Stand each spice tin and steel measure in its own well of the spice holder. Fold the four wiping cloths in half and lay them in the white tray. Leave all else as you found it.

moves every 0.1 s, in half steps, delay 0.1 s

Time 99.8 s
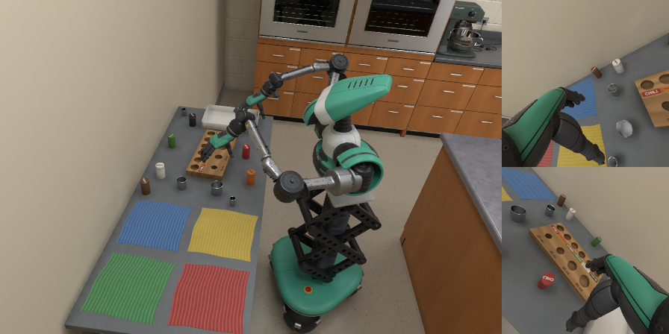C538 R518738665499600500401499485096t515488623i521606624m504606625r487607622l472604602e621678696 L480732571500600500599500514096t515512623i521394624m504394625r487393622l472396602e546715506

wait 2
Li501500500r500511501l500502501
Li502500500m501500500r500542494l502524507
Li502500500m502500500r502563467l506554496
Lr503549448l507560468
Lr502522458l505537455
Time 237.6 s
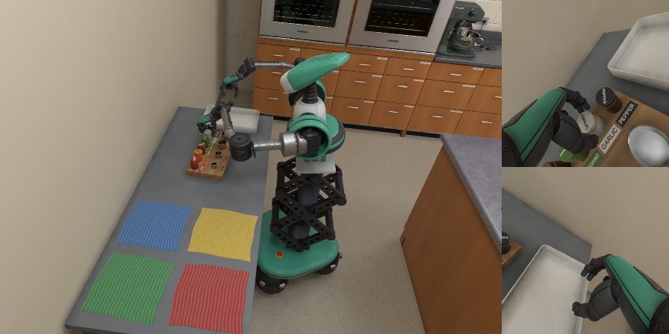C538 R487749740500600500404500528050t515514624i524579626m507579625r490541566l478539560e589713767 L461772676500600500583500445050t515486624i524421625m507421626r490460561l479461555e503725579

Lr500499503l500500504
Lr500500502l500500502
Lr500500501l501500501
R500498497500498500500t500504500i500496500m500496500 L500496500t500496500i500503500m500504500l501500501
R497498490500490500500i500498500m500498500r500500499 L500486500i499502500m500503499
R496496481500482500500t500501500 L500472500t500499500i499500500m500501500
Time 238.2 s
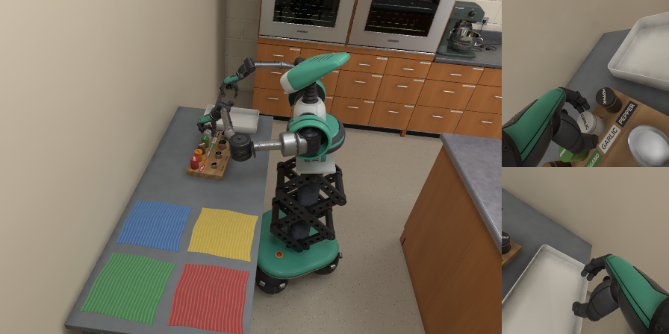C538 R487748740500600500404500528049t515514624i524579626m507578625r490541566l478539560e589713767 L461772676500600500583500445048t515485624i524422625m507422626r490460566l479461559e503725579

R494496469500474500500t500502500i500498500m500499500 L502458499t500498500i500501500m500502500
R492496463500468500500t500508499i499495499m500496499r500500499l500501499e478542497 L502450499t500492499i500504500m499505499r500500498l500500499
R491496462500466500500t500501500i500499500m500499500r500500501l501500500 L502446496t500499500i501500500m500501500r500501500l500501500
R491496462500466500500t500499500r500500501 L507450492500504500500i500501500m500499500r500500501l500500501
R492496459497466500500i500501500 L514460482500512500500i500499500r500500501l500500501
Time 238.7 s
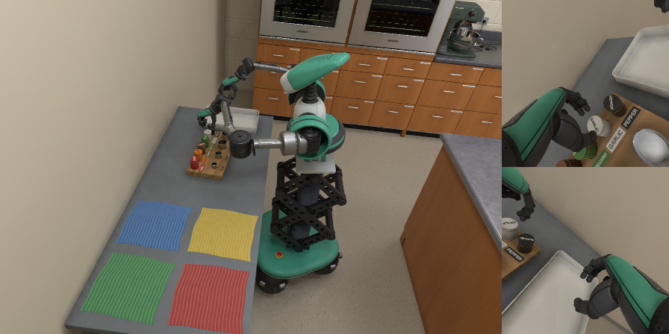C538 R486748732500600501400500504038t515521624i523574625m507574625r490540565l479539559e584724766 L462761676500600500583500445038t515479624i524425625m506427625r490460565l479461559e502721579

R491496454497466500500 L524472472500518500500t500501500
R489498448500466500500 L528484464500520500500
R487498440500468500500 L530492463500522500500
R486500431500470500500 L530496463499524498500e510500450
R485502426498470501500 L530496463499522498500e513498450
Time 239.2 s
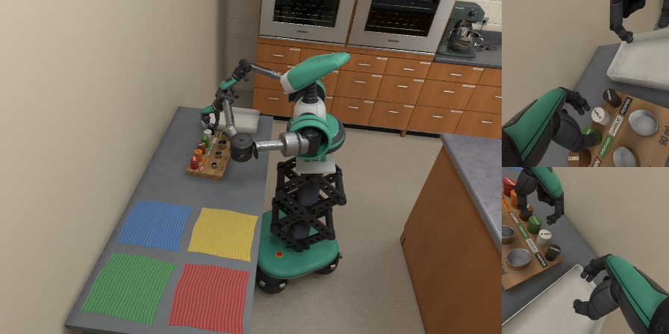C538 R483747719500600500404500473042t515518624i524575625m507575625r490540566l479539560e573734763 L467754669499600500574501433042t515482624i524424625m506425625r490460566l478461560e504720569

R484504425498470501500 L528496461500522500500
R482502423498472501500 L531496462502522499500
R484502422500472500500 L531498462502524499500
R484502422500472500500 L531498462500524500500
R482504423498472501500 L530498463499522498500
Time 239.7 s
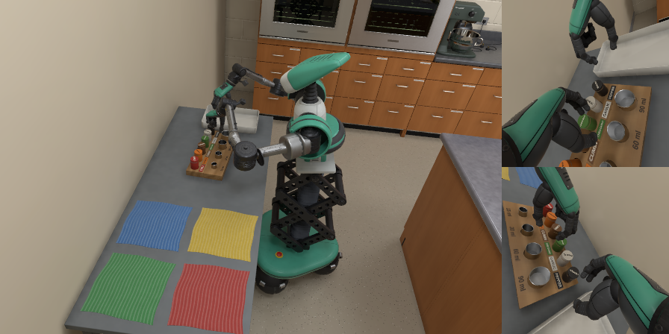C538 R478748699500600500415500448042t515518624i524575625m507575625r490540566l479539560e558742755 L475753659499600501558501418042t515482624i524424625m506425625r490460566l478461560e508721556

R482504423498472501500 L530496463499522498500
R484502425498472501500 L530496463500522500500
R485502424498472501500 L531496462502522499500
R484502422498472501500 L531498462500522497500
R482502423498472501500 L530496463499524498500
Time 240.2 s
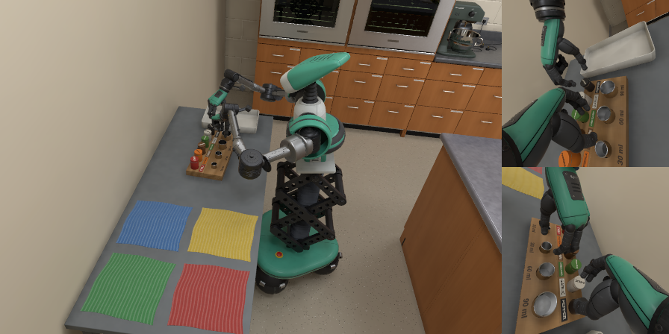C538 R473749679500600499431499428042t515518624i524575625m507575625r490540566l479539560e543745744 L483753648499600501540501408042t515482624i524424625m506425625r490460566l478461560e513722545

R482502423498472501500 L530496463500524500500
R484504425498472501500 L530498463500522500500
R485504424498472501500 L530496463500522500500
R485502424498472501500 L531496462499522498500
R484502422500472500500 L531496462500522497500
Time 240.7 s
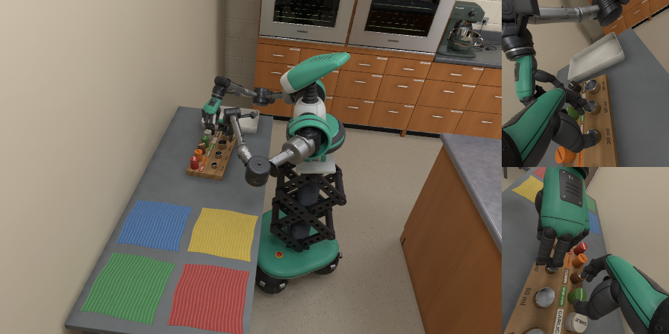C538 R469750658500600499453499412042t515518624i524575625m507575625r490540566l479539560e531745730 L491752638499600501519501402042t515482624i524424625m506425625r490460566l478461560e520723536

R482502423498474501500 L530498463502522499500e530494470
R482502423498474501500 L528498461500522500500
R485504426498472501500 L528496464500522500500
R486502435500476503500e476474451 L526496468500520500500
R489502448500480503500e481474462 L522498473499516498500
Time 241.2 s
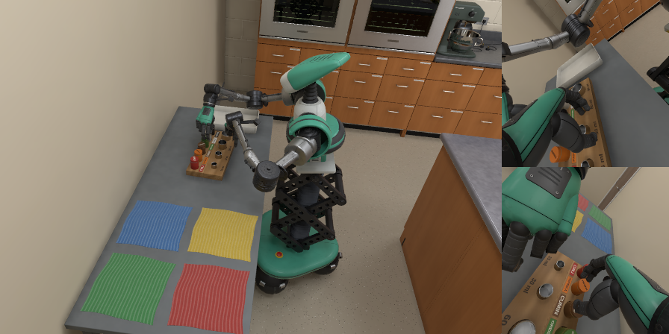C538 R464751637500600498477498403042t515518624i524575625m507575625r490540566l479539560e522741712 L499751628499600502499502400042t515482624i524424625m506425625r490460566l478461560e528722528

R491500462498486501500 L516498481499512498500
R495500474498490501500 L512498489500508500500
R498500487 L505500494500504500500
R500500497500500500500 L502500499
hold
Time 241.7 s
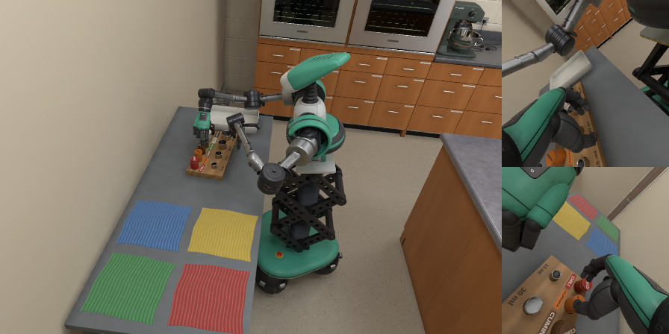C538 R462751628499600498489498401042t515518624i524575625m507575625r490540566l479539560e518736705 L503751623499600502489502401042t515482624i524424625m506425625r490460566l478461560e532722525

hold
hold
B499504500
B498510500
B497517500
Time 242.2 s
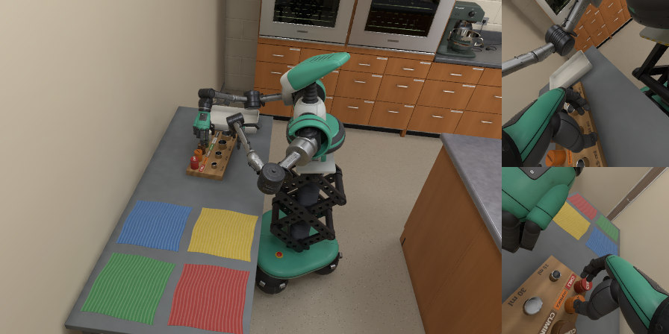C538 R462751628500600498488498401042t515518624i524575625m507575625r490540566l479539560e519736704 L503751623500600502489502401042t515482624i524424625m506425625r490460566l478461560e532722524

B496523500
B494529500
B493534500
B493538500
B492543500
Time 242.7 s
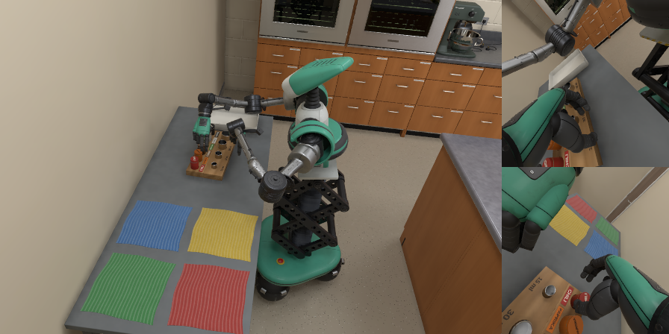C538 R463751614500600498488498401042t515518624i524575625m507575625r490540566l479539560e520736691 L504751610500600502489502401042t515482624i524424625m506425625r490460566l478461560e533722511

B491547500
B490550499
B490552499
B489554500
B489555500
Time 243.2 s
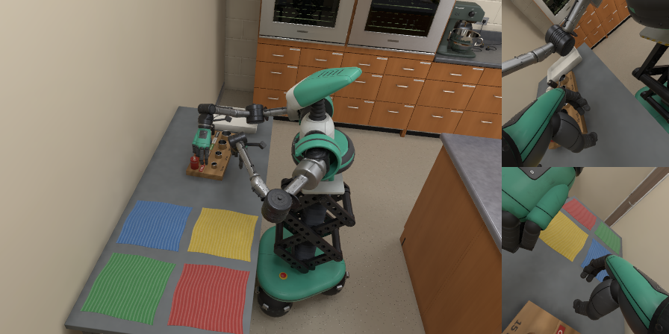C538 R465751589500600498488498401042t515518624i524575625m507575625r490540566l479539560e522736665 L506751584500600502489502401042t515482624i524424625m506425625r490460566l478461560e535722486

B489556500
B489555500
B489554500
B490552500
B491550500
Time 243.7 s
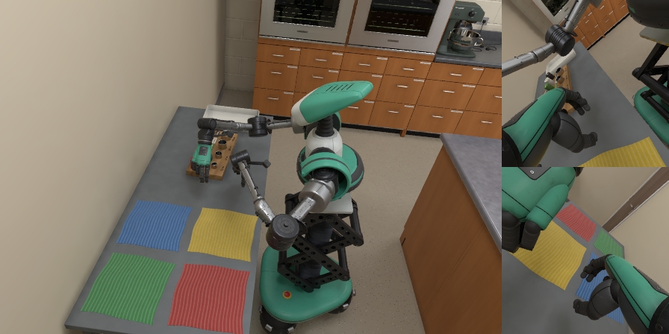C538 R467751558500600498488498401042t515518624i524575625m507575625r490540566l479539560e524736635 L508751554500600502489502401042t515482624i524424625m506425625r490460566l478461560e537722456

B491546500
B492542500
B493538500
B494533500
B494527499
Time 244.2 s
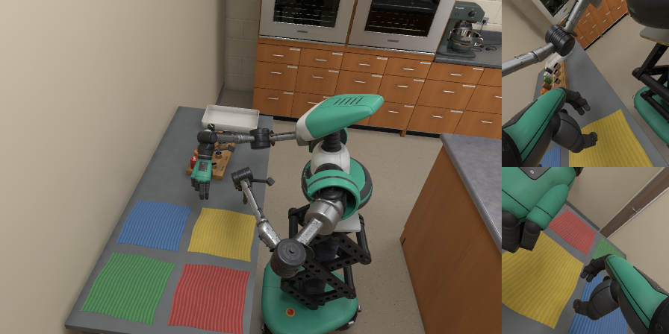C538 R469751534500600498488498401042t515518624i524575625m507575625r490540566l479539560e526736611 L510751529500600502489502401042t515482624i524424625m506425625r490460566l478461560e539722431

B495521500
B497516500
B499510500
hold
hold
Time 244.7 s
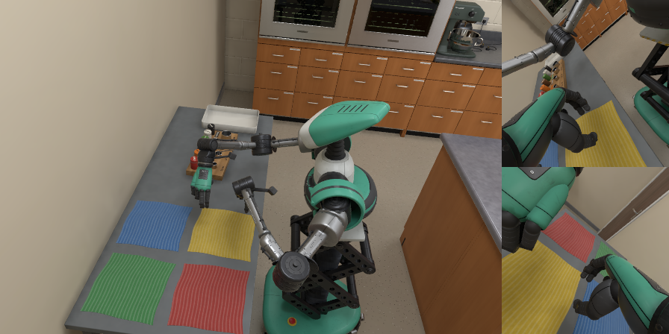C538 R470751523499600498488498401042t515518624i524575625m507575625r490540566l479539560e527736600 L511751519500600502489502401042t515482624i524424625m506425625r490460566l478461560e540722421

hold
hold
hold
hold
hold
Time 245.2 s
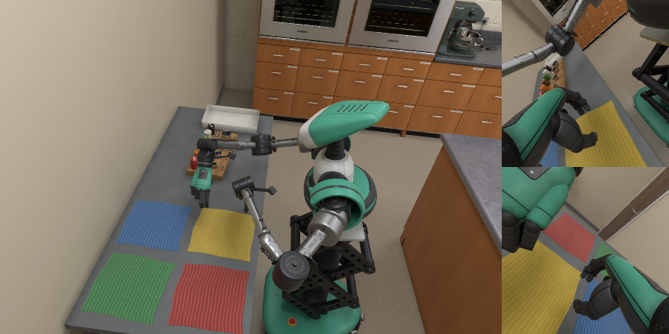C538 R470751524500600498488498401042t515518624i524575625m507575625r490540566l479539560e527736600 L511751519500600502489502401042t515482624i524424625m506425625r490460566l478461560e540722421

hold
R500514500 L500514497
R499532498500502500500 L500532493500502500500
R495550496500504500500 L497550490500504500500
R492558496500504500500 L495560486500504500500
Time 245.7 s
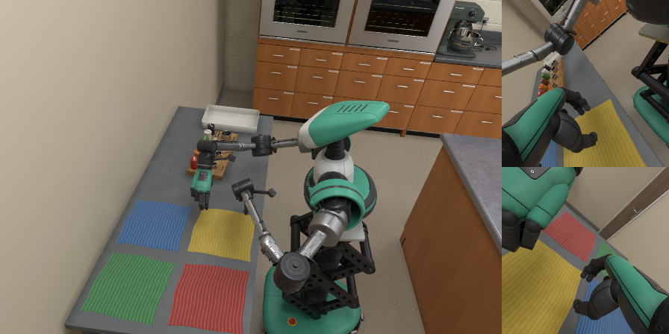C538 R470754523500600498488498401042t515518624i524575625m507575625r490540566l479539560e528738600 L511754518500600502488502401042t515482624i524424625m506425625r490460566l478461560e541723420

R493564498500504500500 L494566485500504500500
R495566496 L495566486500504500500
R496566498500504500500 L498566487500504500500
R498564497 L497566490
R499558498 L498560494500502500500
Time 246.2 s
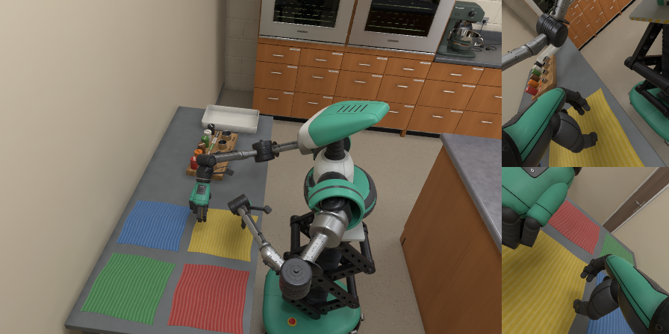C538 R468771523500600498484498401042t515518624i524575625m507575625r490540566l479539560e530746600 L510771515500600502484502401042t515482624i524424625m506425625r490460566l478461560e544727418

R500548500 L500550497
R500536500 L502538499
R500524500 L500526500
R502514499 L501512502
hold
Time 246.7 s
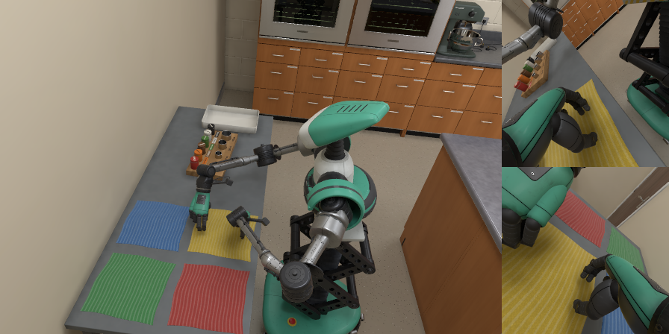C538 R468783522500600498484498401042t515518624i524575625m507575625r490540566l479539560e533750599 L509784514501600502483502401042t515482624i524424625m506425625r490460566l478461560e545731418

hold
hold
L500500500
R500502500 L500502500
R500504500 L500504500
R500506500 L500506500
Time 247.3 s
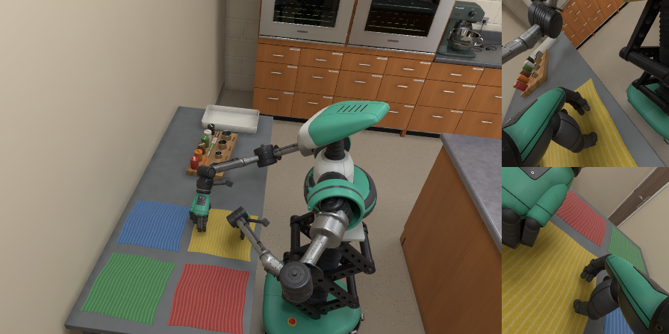C538 R468784522500600498484498401042t515518624i524575625m507575625r490540566l479539560e533751599 L509785514500600502483502401042t515482624i524424625m506425625r490460566l478461560e545731419

R500504500 L500506500
R500504500 L500504500
R500506500 L500504500
R502506499 L501504502
R502506499 L501504502
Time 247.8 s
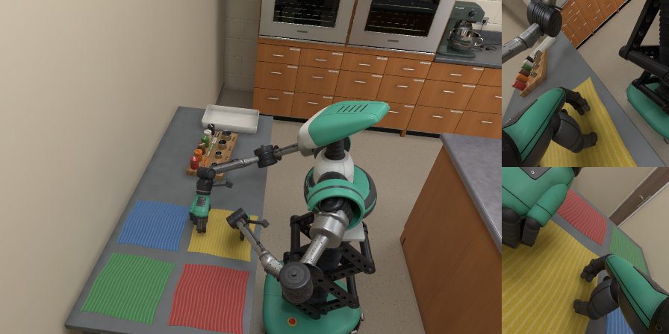C538 R468786522500600498484498401042t515518624i524575625m507575625r490540566l479539560e533751599 L509786514501600502483502401042t515482624i524424625m506425625r490460566l478461560e545732419

R500504500 L500504500
R501504502 L500506500
R501504502
R500504500 L500502500
R500504500
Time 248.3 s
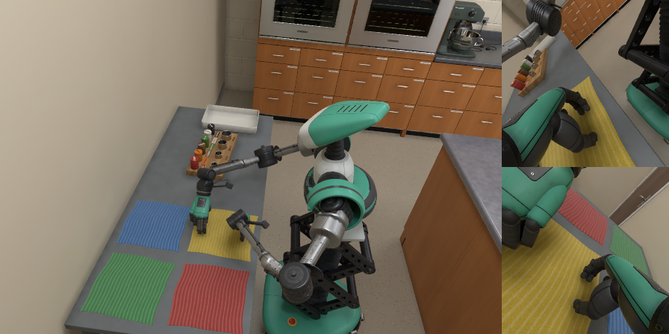C538 R468787522500600498484498401042t515518624i524575625m507575625r490540566l479539560e533752599 L509788514500600502483502401042t515482624i524424625m506425625r490460566l478461560e545732419

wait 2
L500502500
R500506500 L500504500
R500506500503500500500 L500504500498500501500
L500504500497500500500
R500506500502500499500 L500506500497500500500
hold
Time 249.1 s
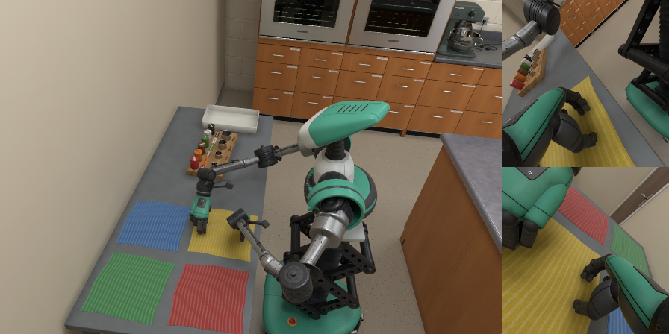C538 R468787522499600500484499401042t515518624i524575625m507575625r490540566l479539560e533751599 L509788514500600501484501401042t515482624i524425625m506425625r490460566l478461560e545732419

hold
R500508500
Ri500501500
Rt500501501 Li500500501m500499501
hold
hold
R500508503
Lm500498500
Rt501501499
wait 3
